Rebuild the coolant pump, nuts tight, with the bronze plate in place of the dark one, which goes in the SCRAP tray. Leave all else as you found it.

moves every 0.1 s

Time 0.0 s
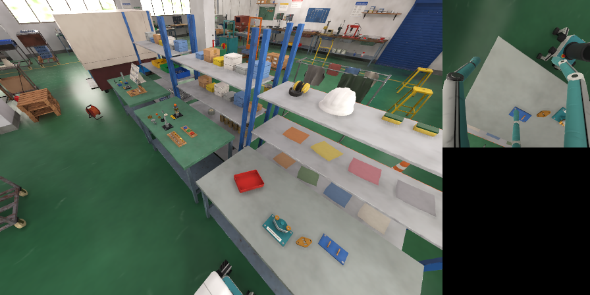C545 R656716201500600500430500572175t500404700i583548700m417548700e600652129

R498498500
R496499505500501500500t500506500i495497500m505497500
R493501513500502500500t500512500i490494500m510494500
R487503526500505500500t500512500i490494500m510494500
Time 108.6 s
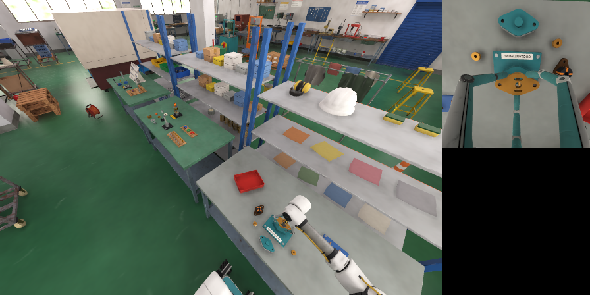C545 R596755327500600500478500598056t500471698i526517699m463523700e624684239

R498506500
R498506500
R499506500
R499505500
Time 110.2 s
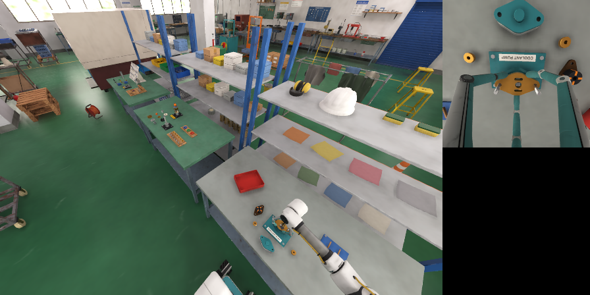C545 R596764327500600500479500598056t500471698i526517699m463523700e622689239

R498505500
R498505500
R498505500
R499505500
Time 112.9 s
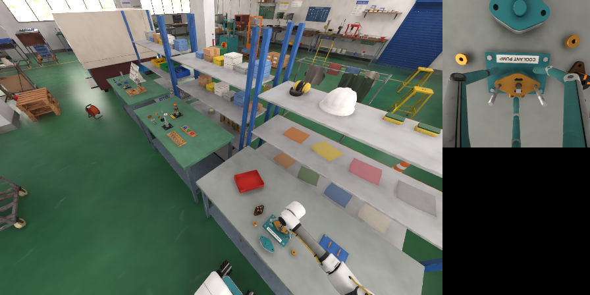C545 R596772327500600500478500598090t500450699i544526699m453527700e621692238

R499481500t500503500i498498500m502499500
R499466500t500508500i493495500m506497500e507480501
R498454500t500512500i490494500m510494500e508476501
R498447500t500505500i496498500m510494500e508473502
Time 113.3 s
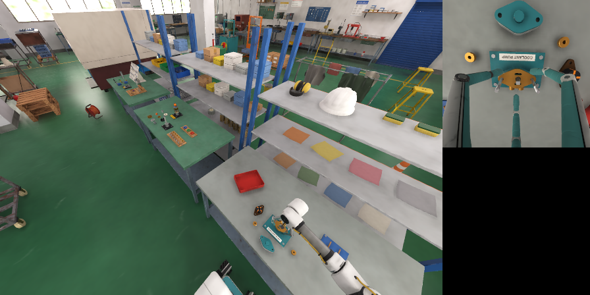C545 R596760327500600501478499598070t500460699i536520699m462522700e623687239

R498448500t500505500i496498500m504497500
R495456505t500501500i499500500m501500500
R490468512t500512498i486492498m513493497
R481482524499501500500t500501500i498499500m502499500
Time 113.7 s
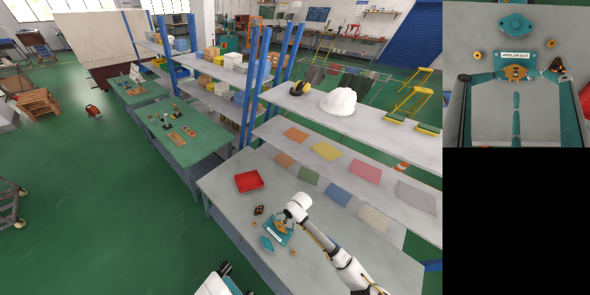C545 R594747329500600501479499598052t500468698i528516698m472516698e624680241

R474493535m499500501
R468501544
R464507548500501499500m499501500
R465514547
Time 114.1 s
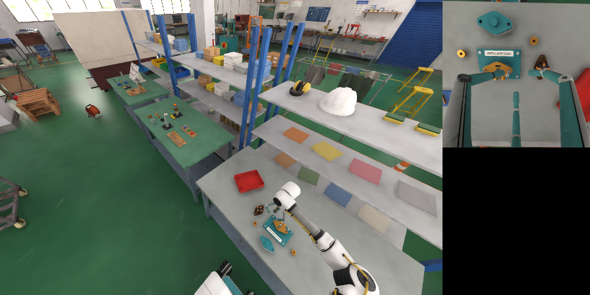C545 R584747343500600499480501598061t500463699i532519699m468519700e616680255

R467522543
R470531539501501500500e465511534
R472537537e464513531
R476540532501501500500
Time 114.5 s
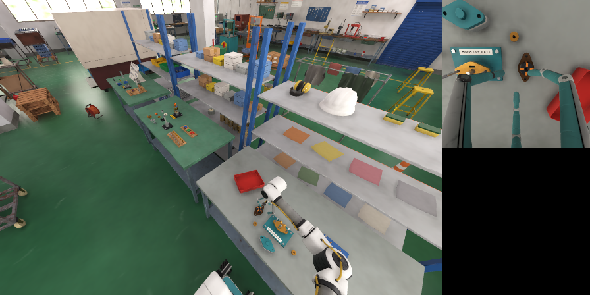C545 R575758357500600499481501598061t500463699i532519699m468519700e604683268

R480540525
R488533515
R494524507
R498513501
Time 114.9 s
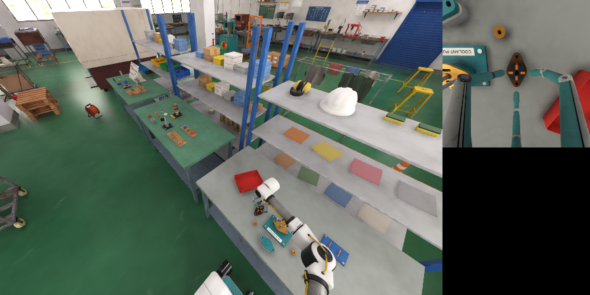C545 R572769361500600499481501598061t500463699i532519699m468519700e596688273

R499506500
hold
hold
hold
R498506500
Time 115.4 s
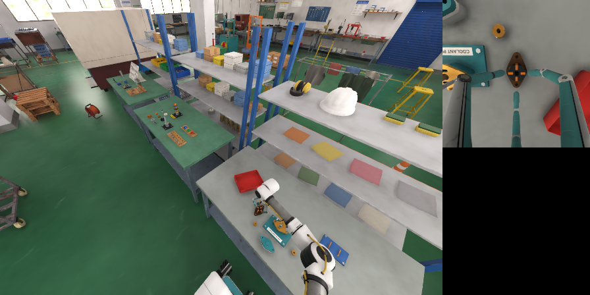C545 R572770362500600500481500598061t500463699i532519699m468519700e595689273

R498512500
R498516500
R498515500
hold
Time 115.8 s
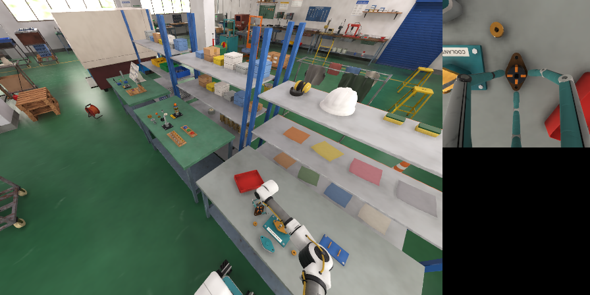C545 R571774362500600500481500598061t500463699i532519699m468519700e594691273

R499505500
hold
Rt500503500i498499500m502498500
Rt500508500i493496500m507496500
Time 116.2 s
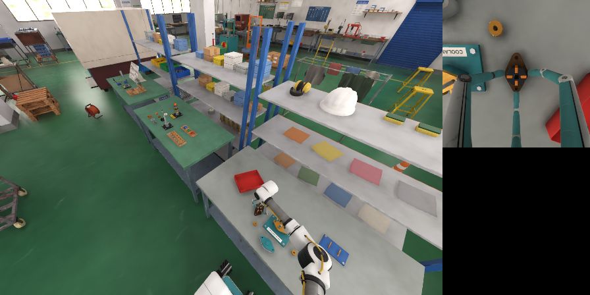C545 R572776362500600500481500598060t500464699i532519699m468518700e593692273

Rt500512500i490494500m510494500
Rt500512500i490494500m511494500
Rt500502499i498498499m502499499
Rt500505498i492493497m504497498
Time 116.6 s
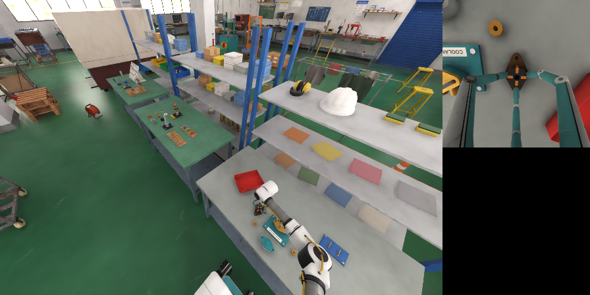C545 R572776362500600500481500598043t500472700i526517700m479512699e593692273

Rt500509496i486489495m509495496
Rt500511497i486488496m510494497
Rt500513497i485486495m509495497
Rm505497499
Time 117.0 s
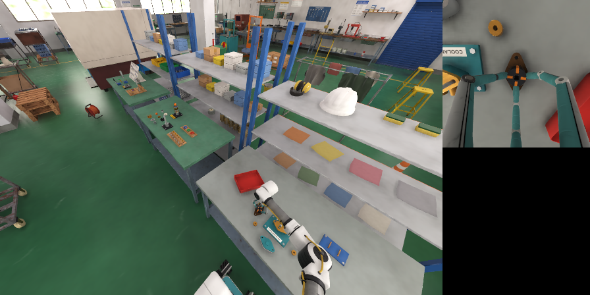C545 R572776362500600500481500598035t500473699i523517699m486507696e593692273

Ri487484495m505498499
Rm505499499
hold
Ri488483496
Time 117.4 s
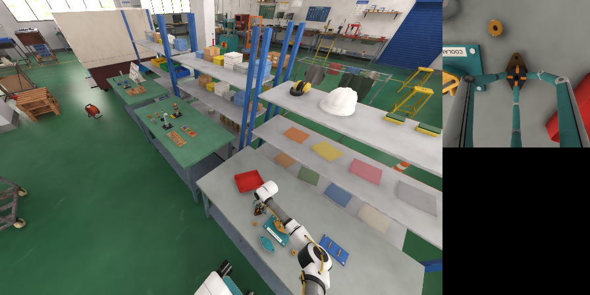C545 R572776362500600500481500598035t500473699i524517699m487508696e593692273

hold
R498494500
R498487500
R498479500i487483495
